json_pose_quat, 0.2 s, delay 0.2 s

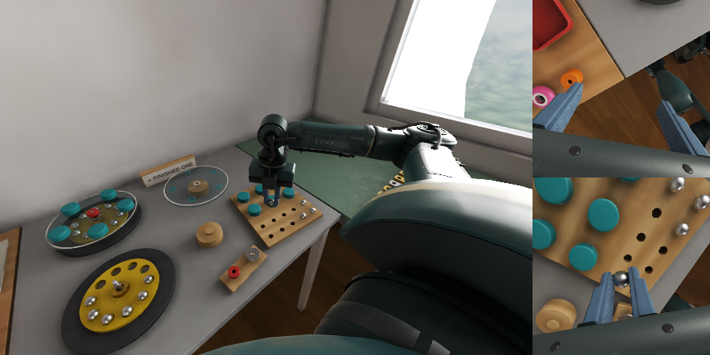R 396 -334 94, 1 -1 -100, -80 -60 0, 18. L 300 240 185, 0 0 -100, -69 -72 1, 88. Base. Head -41 38. Camera 95 -56 490, 60 -52 -61, -65 -76 0
{"right": {"position": [0.396, -0.334, 0.094], "rotation": [0.001, 0.894, -0.447, 0.004], "gripper": 0.018}, "left": {"position": [0.300, 0.240, 0.185], "rotation": [0.002, 0.928, -0.372, -0.001], "gripper": 0.088}, "base": [0.000, 0.000, 0.000], "head": [-0.709, 0.658]}

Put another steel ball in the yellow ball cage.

{"right": {"position": [0.418, -0.238, 0.094], "rotation": [-0.004, 0.894, -0.448, 0.003], "gripper": 0.013}}
